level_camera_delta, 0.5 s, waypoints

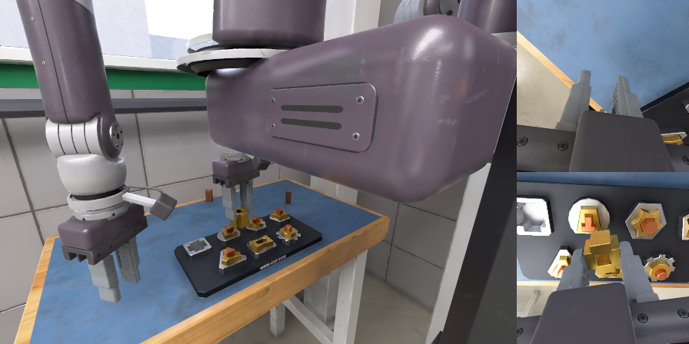R -47 239 485, 1 100 1, 67 -1 74, 38. L -213 265 293, 0 100 0, 26 0 97, 28. Base. Camera 1134, 0 29 96, 100 1 0

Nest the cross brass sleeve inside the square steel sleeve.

R411520462499526501490 L500500500500500500500 B500500500
